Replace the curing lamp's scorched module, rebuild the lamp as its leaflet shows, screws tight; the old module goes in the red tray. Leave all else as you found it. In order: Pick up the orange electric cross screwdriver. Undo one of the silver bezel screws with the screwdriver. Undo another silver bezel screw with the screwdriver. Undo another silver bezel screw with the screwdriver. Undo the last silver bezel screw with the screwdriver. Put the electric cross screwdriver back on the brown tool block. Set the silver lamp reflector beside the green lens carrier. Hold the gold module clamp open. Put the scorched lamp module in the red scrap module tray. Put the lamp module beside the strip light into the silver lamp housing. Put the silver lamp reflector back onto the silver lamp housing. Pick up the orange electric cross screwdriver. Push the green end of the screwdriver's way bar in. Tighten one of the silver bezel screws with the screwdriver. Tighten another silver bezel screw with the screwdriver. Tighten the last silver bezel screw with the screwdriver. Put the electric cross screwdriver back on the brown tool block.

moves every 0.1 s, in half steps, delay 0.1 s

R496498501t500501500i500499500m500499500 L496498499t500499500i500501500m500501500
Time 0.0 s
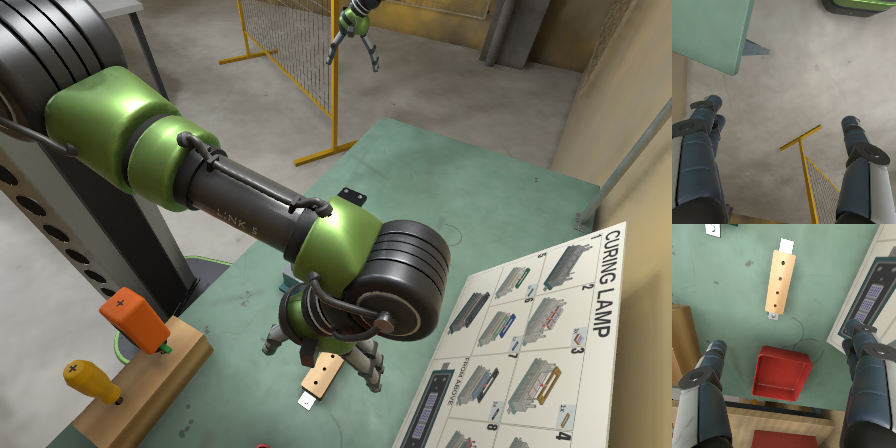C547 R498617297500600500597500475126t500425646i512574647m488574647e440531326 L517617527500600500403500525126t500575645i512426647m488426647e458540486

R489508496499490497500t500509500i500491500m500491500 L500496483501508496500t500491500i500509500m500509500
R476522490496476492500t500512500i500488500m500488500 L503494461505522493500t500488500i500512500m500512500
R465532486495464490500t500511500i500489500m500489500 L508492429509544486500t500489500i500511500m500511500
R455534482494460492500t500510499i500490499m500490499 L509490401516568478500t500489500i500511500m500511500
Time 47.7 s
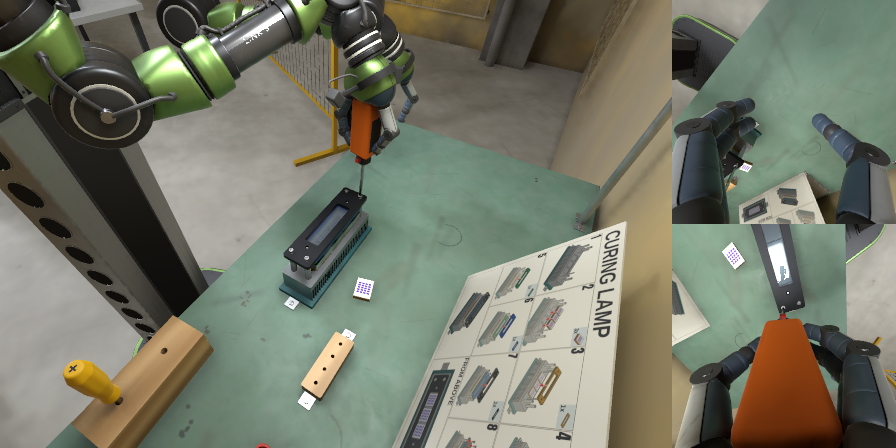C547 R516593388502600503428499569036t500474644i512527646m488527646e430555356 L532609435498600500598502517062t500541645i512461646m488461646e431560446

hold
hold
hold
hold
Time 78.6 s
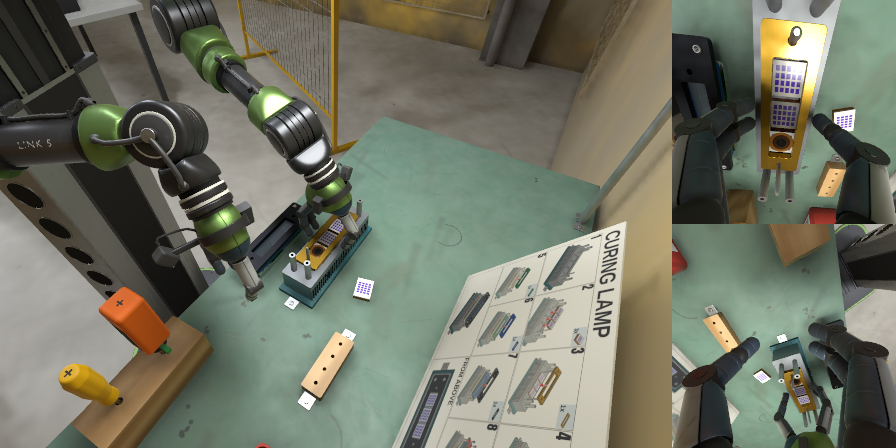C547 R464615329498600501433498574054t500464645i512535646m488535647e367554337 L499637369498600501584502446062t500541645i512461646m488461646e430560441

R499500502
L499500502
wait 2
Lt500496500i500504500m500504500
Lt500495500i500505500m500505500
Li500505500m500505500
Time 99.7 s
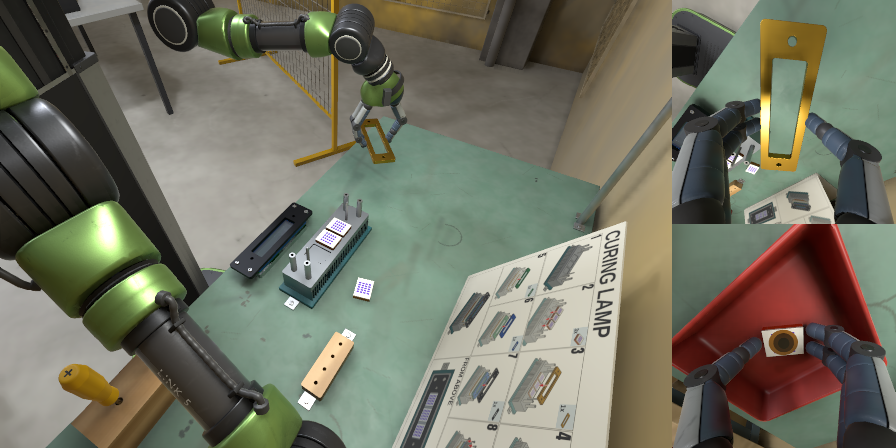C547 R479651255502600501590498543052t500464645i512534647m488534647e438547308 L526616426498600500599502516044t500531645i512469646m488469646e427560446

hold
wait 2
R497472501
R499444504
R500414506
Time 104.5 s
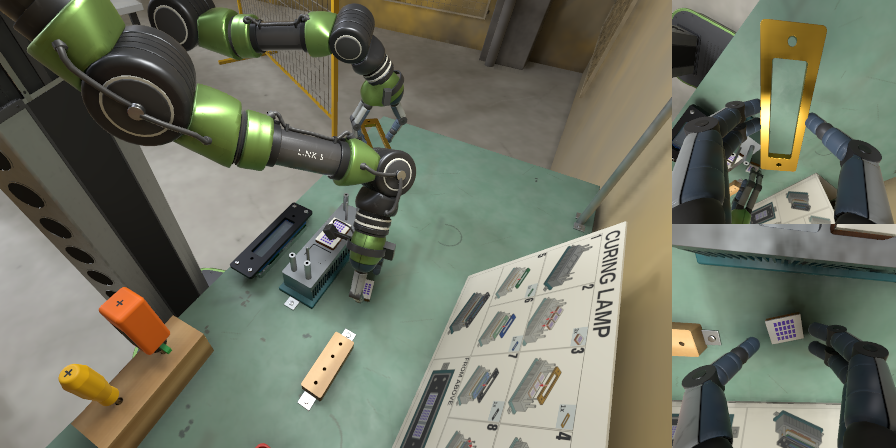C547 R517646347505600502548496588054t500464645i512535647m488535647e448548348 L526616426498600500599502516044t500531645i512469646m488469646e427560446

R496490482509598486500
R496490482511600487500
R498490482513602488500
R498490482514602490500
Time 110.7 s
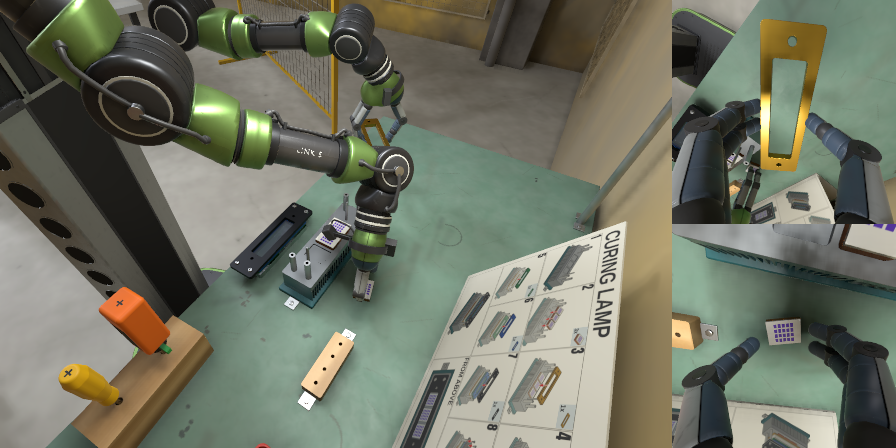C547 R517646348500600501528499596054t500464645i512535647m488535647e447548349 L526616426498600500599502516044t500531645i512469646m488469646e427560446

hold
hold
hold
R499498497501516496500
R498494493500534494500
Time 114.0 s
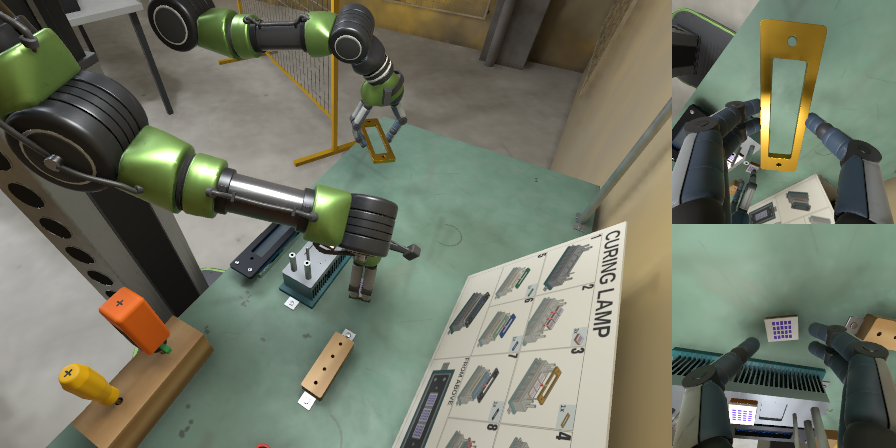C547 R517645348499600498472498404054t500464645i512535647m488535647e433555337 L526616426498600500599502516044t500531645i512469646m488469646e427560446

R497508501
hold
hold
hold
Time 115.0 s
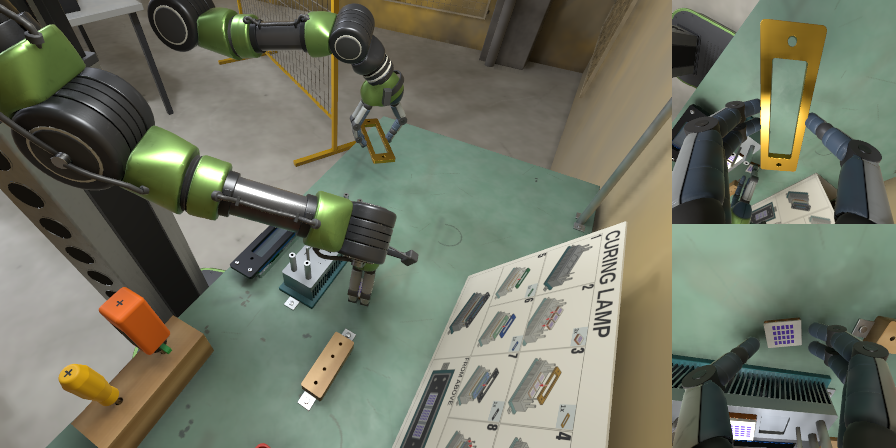C547 R517649348499600498472498404054t500464645i512535647m488535647e436554337 L526616426498600500599502516044t500531645i512469646m488469646e427560446

hold
hold
hold
hold
Rt500505500i500495500m500495500
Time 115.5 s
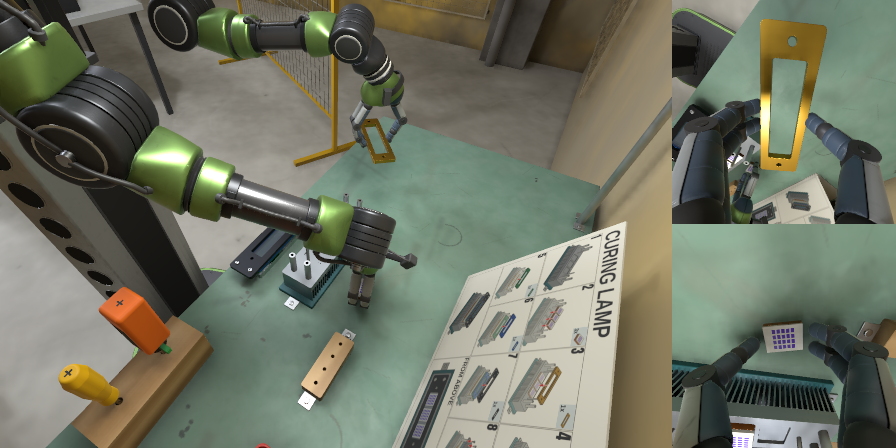C547 R517651348499600498472498404054t500464645i512535647m488535647e436554337 L526616426498600500599502516044t500531645i512469646m488469646e427560446

hold
Ri500495500m500495500
Rt500505500i500495500m500495500
Ri500495500m500495500
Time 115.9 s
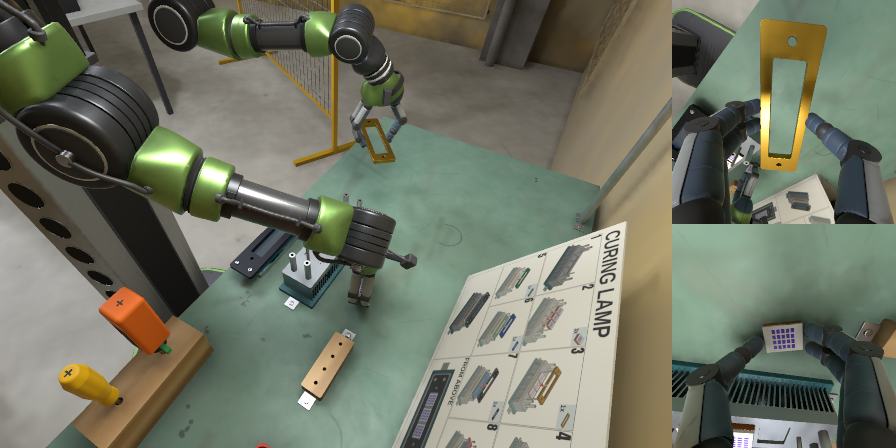C547 R517651348499600498472498404043t500469645i512530647m488530647e436554337 L526616426498600500599502516044t500531645i512469646m488469646e427560446

Rt500505500i500495500m500495500
Rt500504500i500495500m500495500
Rt500499500i500495500m500499500
Rt500505499i500496499m500495499
R497500501
Rt500506499i500497499m500495499
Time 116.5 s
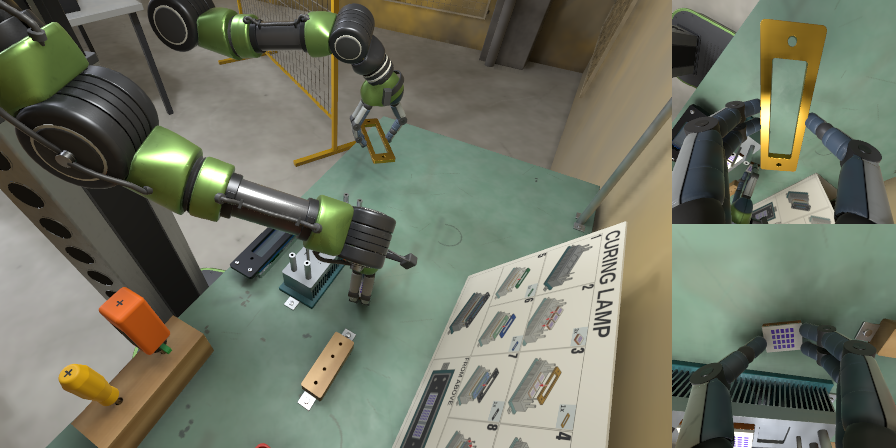C547 R517650348499600498472498404035t500473645i512525647m488525647e436554337 L526616426498600500599502516044t500531645i512469646m488469646e427560446

Rt500505499i500496499m500495499
Rt500505499i500495499m500495499
Rt500505499i500495499m500494499
Rt500505499i500495499m500494499
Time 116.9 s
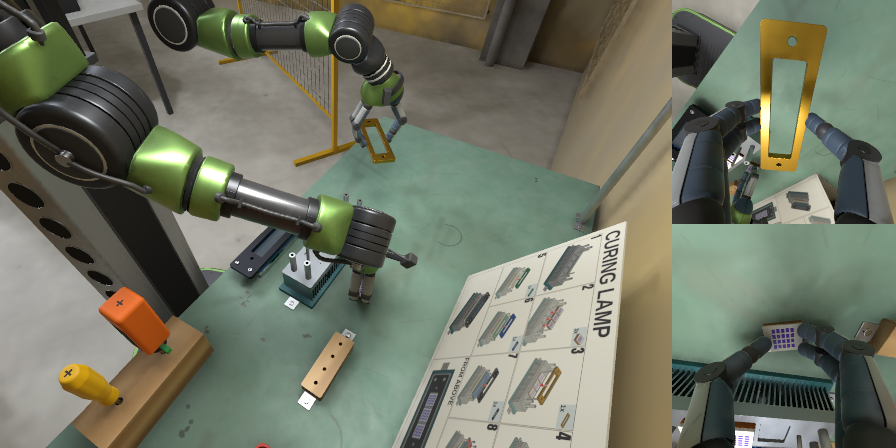C547 R517650348499600498472498404027t500478644i512522646m488522646e436554337 L526616426498600500599502516044t500531645i512469646m488469646e427560446

Rt500505499i500494499
Rt500506498m500493498
Rt500507498i500493498
Rt500508498i500492498m500492498
hold
R497500501t500509497i500491497m500490497
Rt500510497i500490497
Rt500511496m500489497
R497496501
R497490501t500513495i500488496m500488496
R496476501500498500500
R496456501501496498500
R493442502499482496500
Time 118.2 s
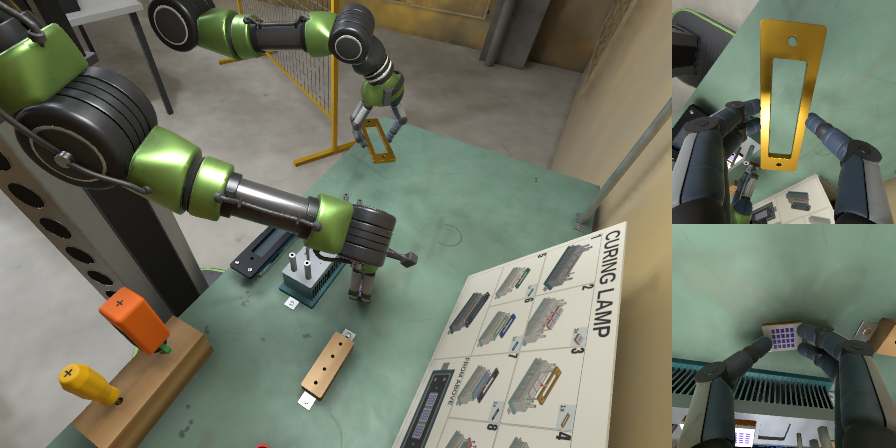C547 R517649348499600498472498404027t500478644i512522646m488522646e435554337 L526616426498600500599502516044t500531645i512469646m488469646e427560446

R490436503501464492500
R488442504498440487500
R488454504498418482500
R488466504495402479500
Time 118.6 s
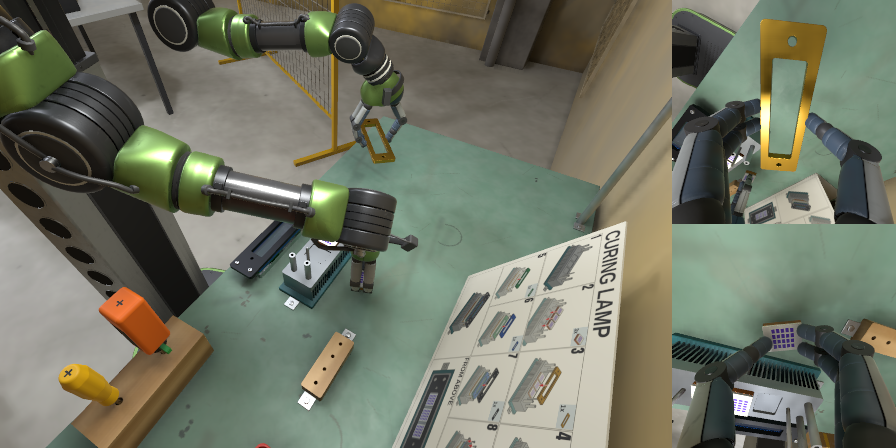C547 R516640348503600498487499401027t500478644i512522646m488522646e430556337 L526616426498600500599502516044t500531645i512469646m488469646e427560446

R488472504491392478500
R488476504487390476500
R487478506484388480500
R487478506481388481500
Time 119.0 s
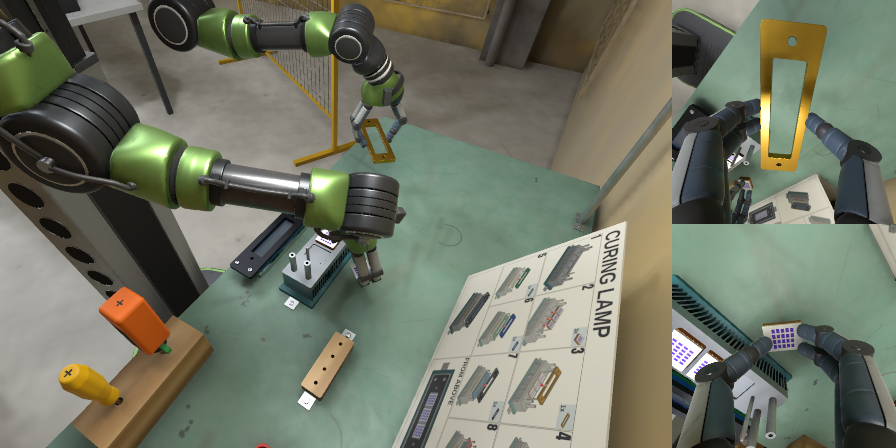C547 R515635349518598499547491412027t500478644i512522646m488522646e429556338 L526616426498600500599502516044t500531645i512469646m488469646e427560446

R487478506477388481500
R487478506474390483500
R487480506471390486500
R487480506469390487500
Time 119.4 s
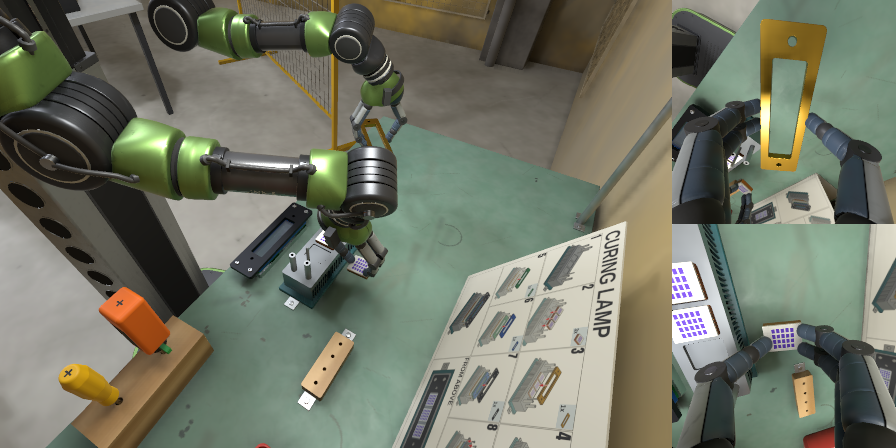C547 R513632350528596502586475455027t500478644i512522646m488522646e428557340 L526616426498600500599502516044t500531645i512469646m488469646e427560446

R490480505465390490500
R490480505465390492500
R490480505464390494500
R488480504463390498500
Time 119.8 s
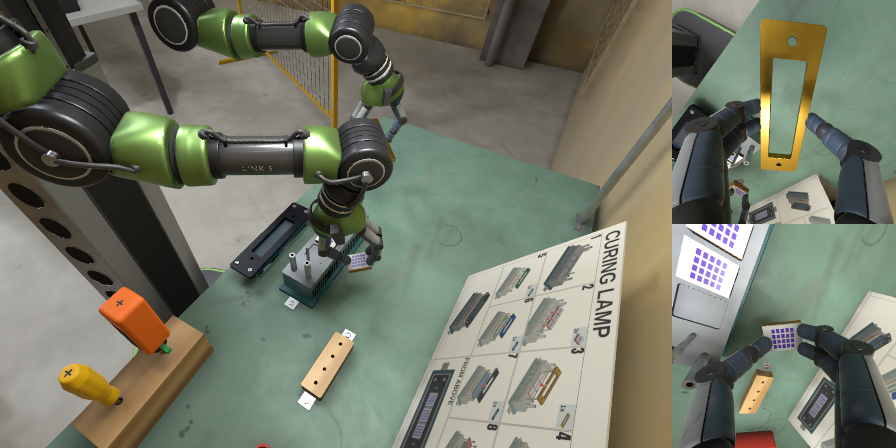C547 R512629350533594503593467516027t500478644i512522646m488522646e425557342 L526616426498600500599502516044t500531645i512469646m488469646e427560446

R488482504464390500500
R490480503463390502500
R490480503465390505500
R490480505466390507500
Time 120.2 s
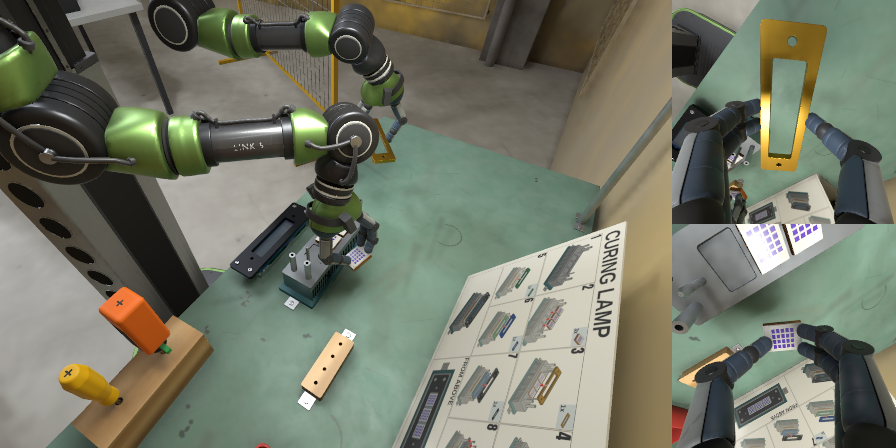C547 R511627351531595504566475570027t500478644i512522646m488522646e421558343 L526616426498600500599502516044t500531645i512469646m488469646e427560446

R490480505467390510500
R490478505468390512500
R490478505469388515500
R490474503473388516500
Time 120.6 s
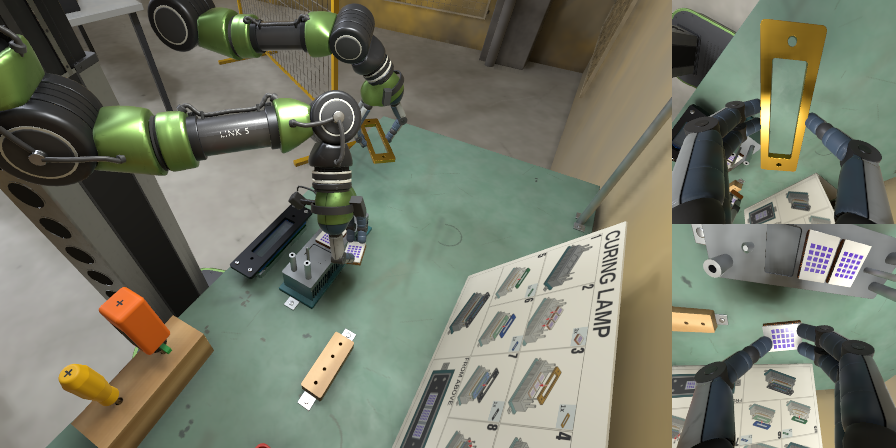C547 R510624352525597505522490597027t500478644i512522646m488522646e417559343 L526616426498600500599502516044t500531645i512469646m488469646e427560446

R488474504477388517500
R487470506481388519500
R485470505484388522500
R477466511488394521500
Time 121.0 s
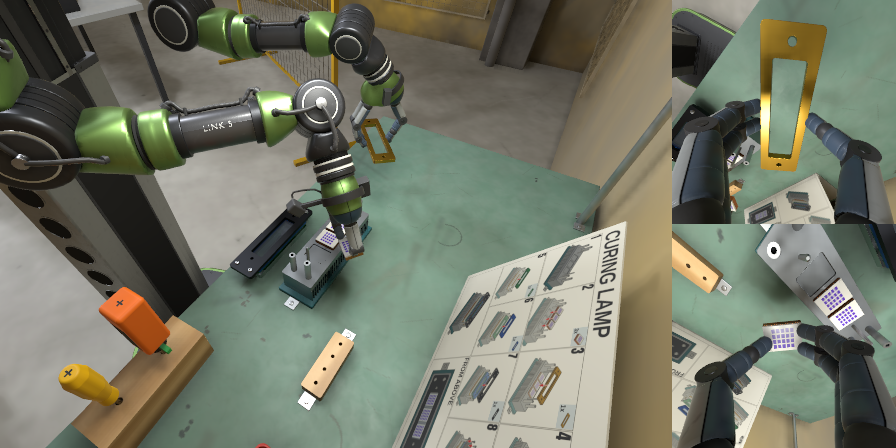C547 R508620353511599503457502590027t500478644i512522646m488522646e411560342 L526616426498600500599502516044t500531645i512469646m488469646e427560446

R462464518492408518500
R446470528495430513500
R433484534497454509500
R435510535
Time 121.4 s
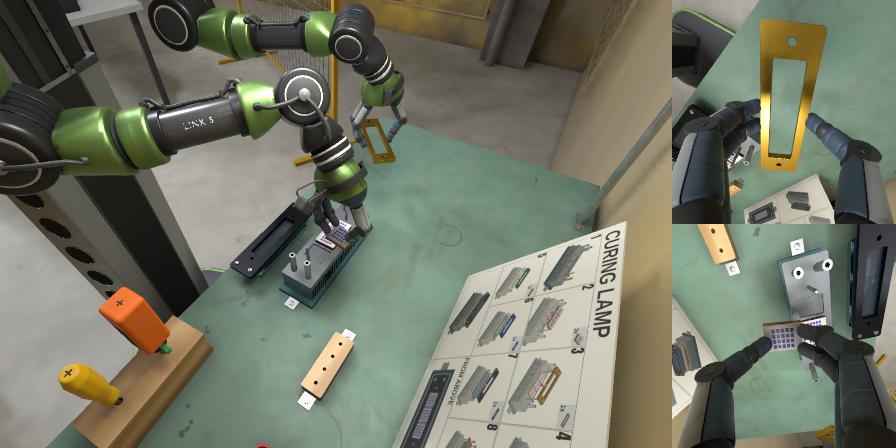C547 R502615356500600501420499560027t500478644i512522646m488522646e404560340 L526616426498600500599502516044t500531645i512469646m488469646e427560446

R446540528499488502500
R464566519
R478584509
R490582505
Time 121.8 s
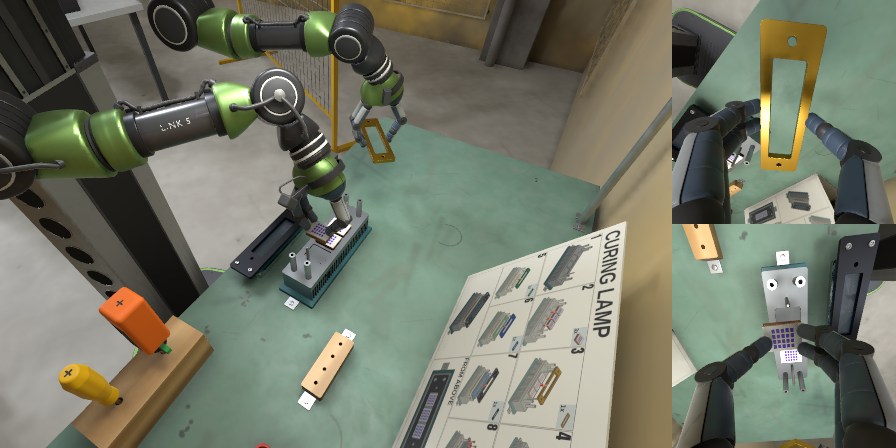C547 R494622360499600500416499554027t500478644i512522646m488522646e400560338 L526616426498600500599502516044t500531645i512469646m488469646e427560446

R493572502
R496550501
hold
hold
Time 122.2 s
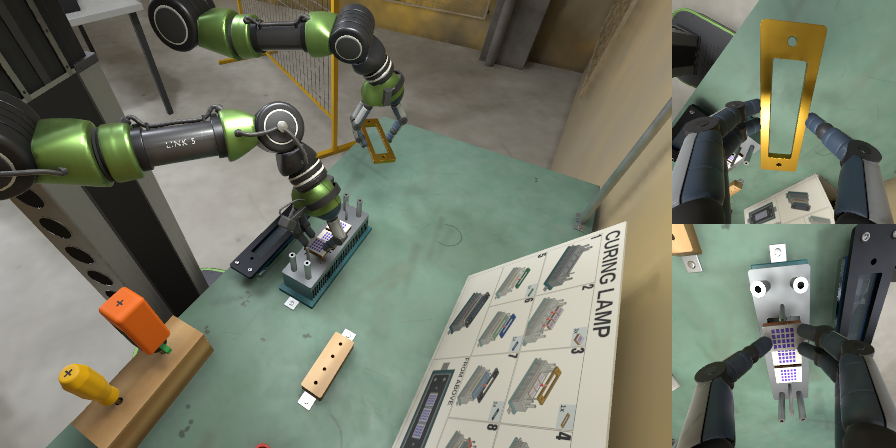C547 R494633360499600501416498554027t500478644i512522646m488522646e400560339 L526616426498600500599502516044t500531645i512469646m488469646e427560446

R498502499
hold
hold
hold
R497502501
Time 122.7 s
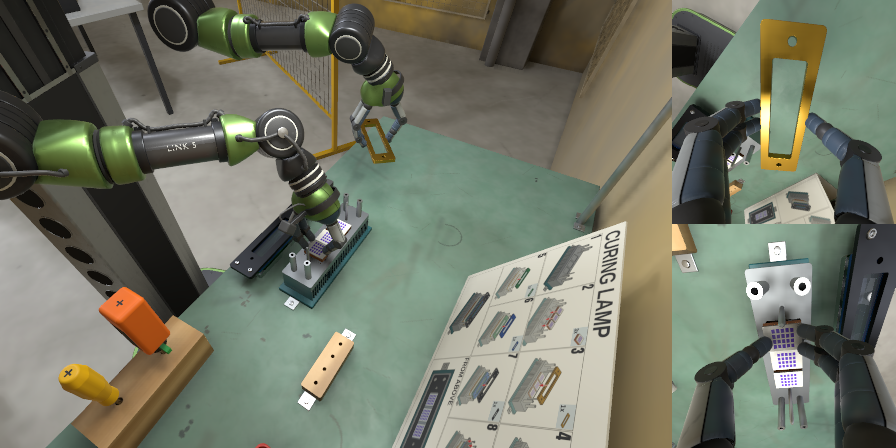C547 R494634360499600501416499554027t500478644i512522646m488522646e400560339 L526616426498600500599502516044t500531645i512469646m488469646e427560446

R497504501
R497506501
R499508502500502500500
R499510502
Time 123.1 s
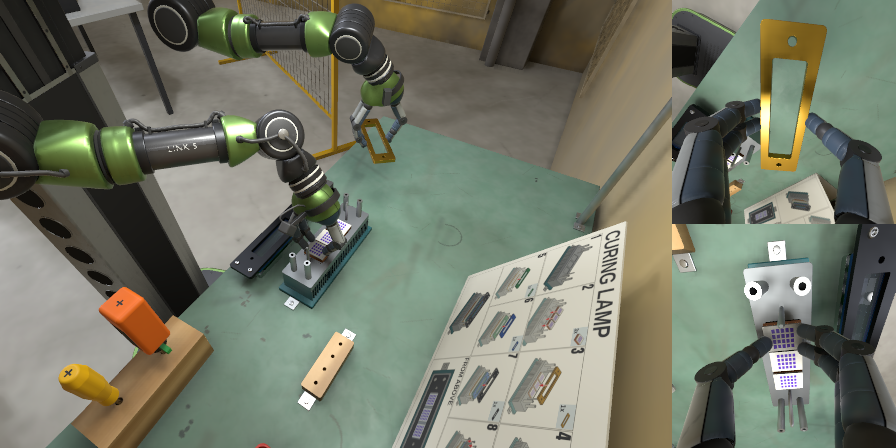C547 R494635361499600501416498554027t500478644i512522646m488522646e401560339 L526616426498600500599502516044t500531645i512469646m488469646e427560446

R500510500
R498506499
hold
hold
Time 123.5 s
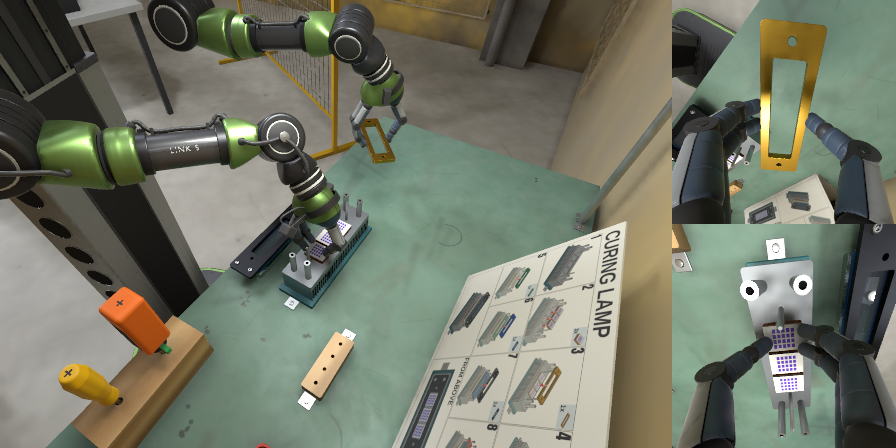C547 R494636361499600501416498554027t500479644i512523646m488523646e401560339 L526616426498600500599502516044t500531645i512469646m488469646e427560446

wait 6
R498500499t500511497i500490497m500489497
Rt500501500i500499499m500498499
Rt500489501i500509500m500509500
Rt500485501i500512500m500512500
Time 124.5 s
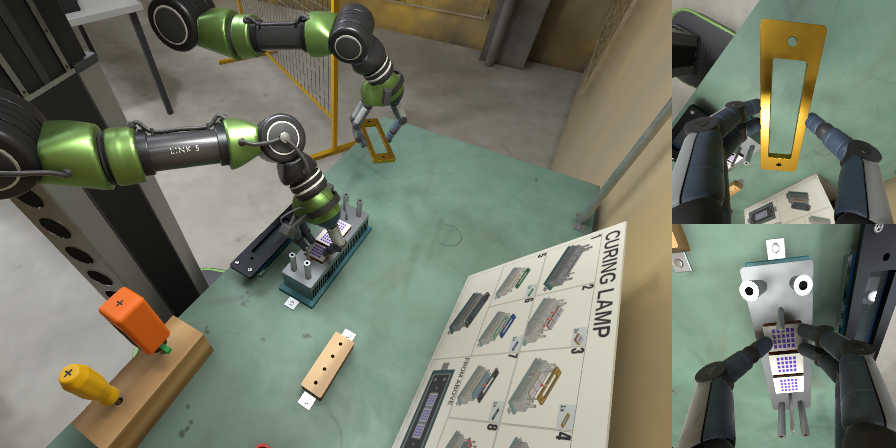C547 R494636361499600501416498554028t500478644i512523646m488523646e401560339 L526616426498600500599502516044t500531645i512469646m488469646e427560446

Rt500484502i500512501m500513501
Rt500492500m500507500
Rt500498500m500503500
Ri500501500
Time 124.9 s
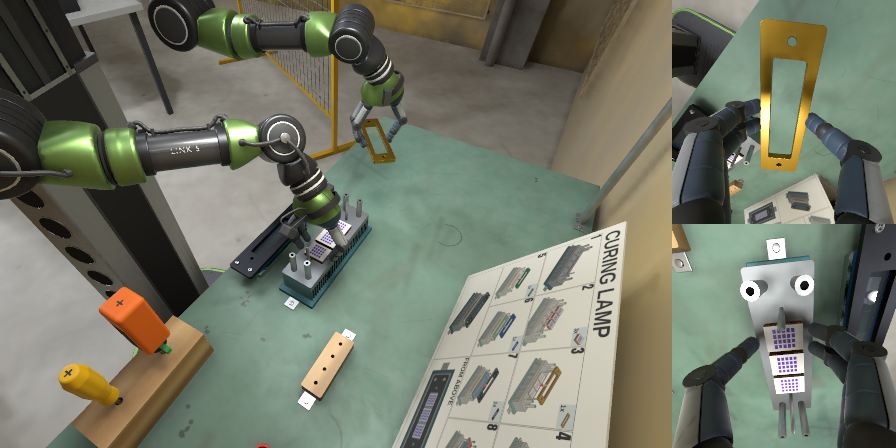C547 R494636361499600501416498554054t500464645i512535647m488535647e401560339 L526616426498600500599502516044t500531645i512469646m488469646e427560446

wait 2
R498476499t500493500i500507500m500507500 L488494479500504500500
R498450499 L475488455500512500500
R496418499 L459482422500522500500
R493398495 L448478399500532500500
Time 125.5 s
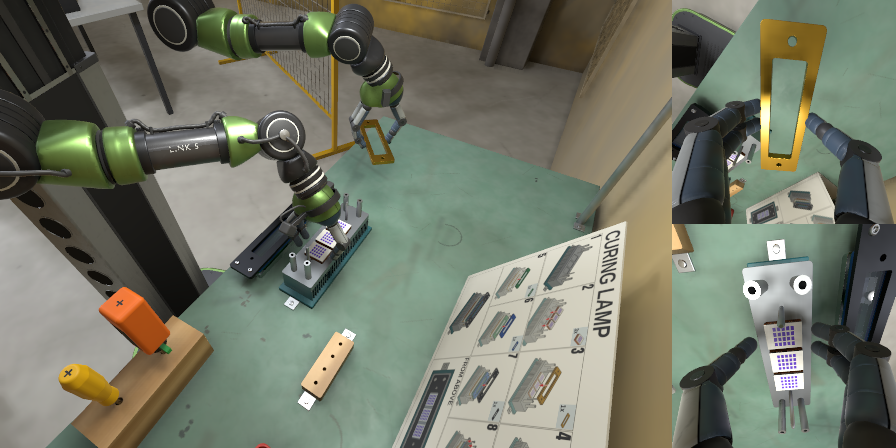C547 R494632361499600501416499554065t500458645i512540647m488540647e400560339 L525615422498600500599502513044t500531645i512469646m488469646e426560447

R482402485 L442480387500540500500
R470420470500504500500 L439484383498546499500
R449448446499510502500 L440492388498548499500
R430470427500518500500 L441498390498550499500
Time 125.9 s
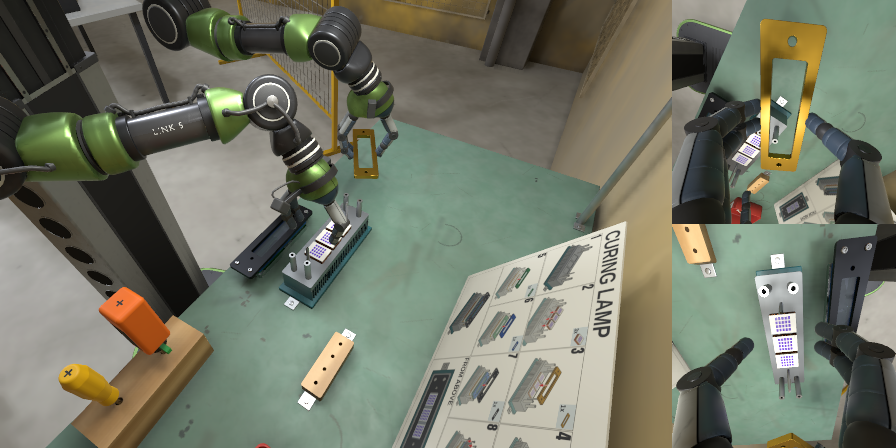C547 R491618358499600501417499555067t500457645i512542647m488542647e395560337 L516613405498600501600502492044t500531645i512469646m488469646e424560447

R413484410500524500500 L443504389498550499500
R405492401500526500500 L444512387498550499500
R402494398500528500500 L441518384500548500500
R403496401499526502500 L440526386500544500500
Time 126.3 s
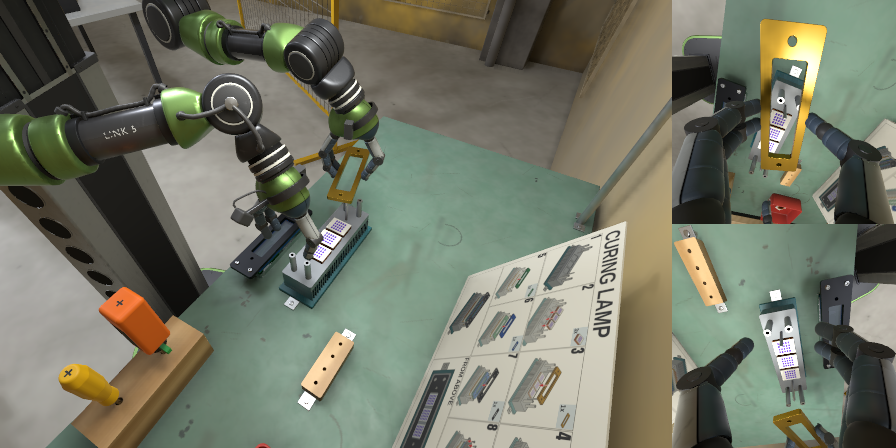C547 R481615346499600501423498563067t500457645i512542647m488542647e384559334 L509614390499600501595501469044t500531645i512469646m488469646e424560447

R414496413499522502500 L448526401499536502500
R429496431497516501500 L457526422497528501500
R454496456 L472524446
R474496478498504499500 L480526467
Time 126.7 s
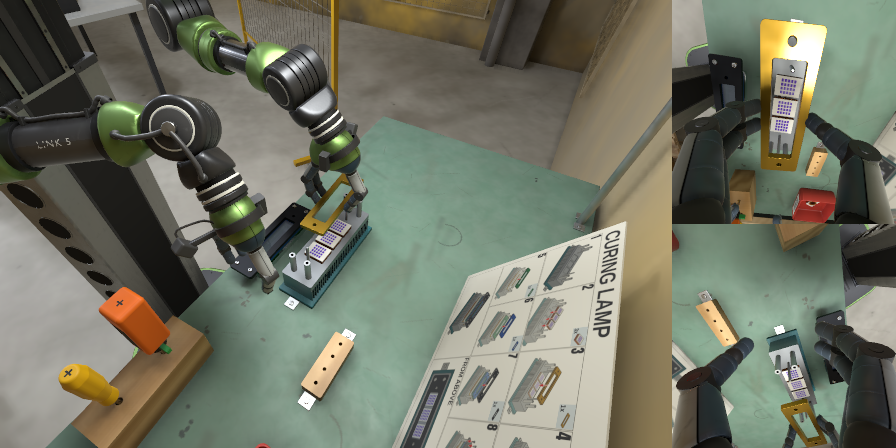C547 R466615331499600502432498573067t500457645i512542647m488542647e368554337 L501618372499600501586502448044t500531645i512469646m488469646e427560444

L489526482
L494528492
L497520497
hold
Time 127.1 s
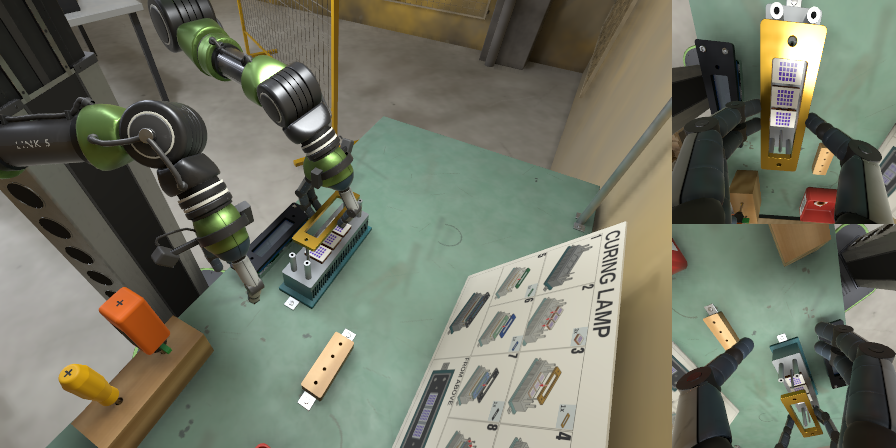C547 R464615329499600501432498574067t500457645i512542647m488542647e367554338 L499623369498600501584502446044t500531645i512469646m488469646e428560443

hold
hold
hold
hold
hold
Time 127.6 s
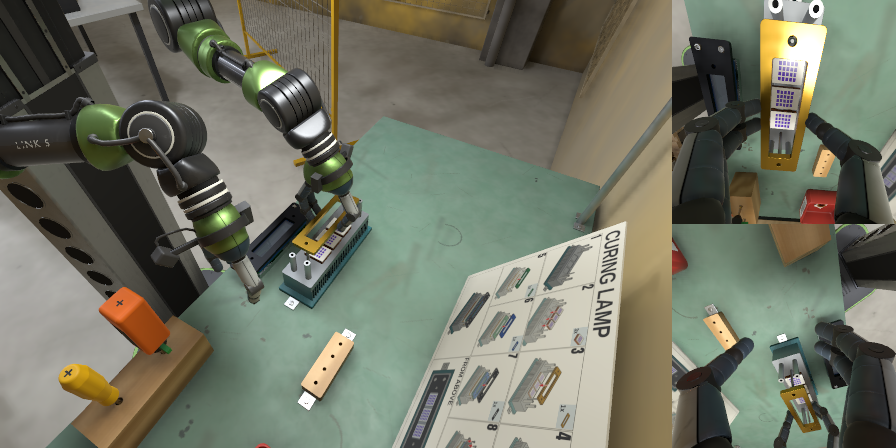C547 R464615329499600501432498574067t500457645i512542647m488542647e367554338 L499624369498600501584502446044t500531645i512469646m488469646e428560443

R499500502 L499498502
hold
L499498504
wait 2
L499500502
L499504502
L499508502
L497510501
